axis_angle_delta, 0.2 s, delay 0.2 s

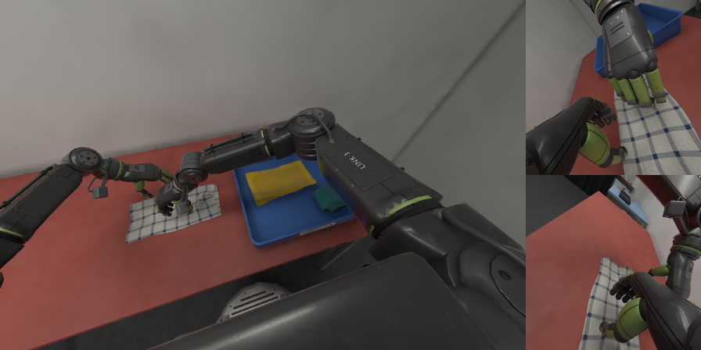R 439 160 71, 0 0 -100, 23 97 0, 50, tips 15 14 124, 21 80 125, 4 79 125, -13 79 122, -28 82 109. L 543 226 70, 0 1 -100, -25 97 1, 51, tips 15 -14 124, 21 -80 126, 4 -79 125, -13 -80 122, -28 -82 109. Base. Camera 97 -20 608, 59 -19 -78, -30 -96 0

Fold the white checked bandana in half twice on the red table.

right position: 0.0 2.7 -0.6; rotation: 0.01 -0.02 1.00 12.9; thumb: 0.0 0.0 0.0; index: 0.0 0.0 0.0; middle: 0.0 0.0 0.0; ring: 0.0 0.0 0.0; little: -0.1 -0.1 0.0
left position: 0.0 -2.8 -0.5; rotation: 0.02 0.02 -1.00 12.8; gripper: 5.1; thumb: 0.0 0.0 0.0; index: 0.0 0.0 0.0; middle: 0.0 0.1 0.0; ring: 0.0 0.0 0.1
base: 0.0 0.0 0.0
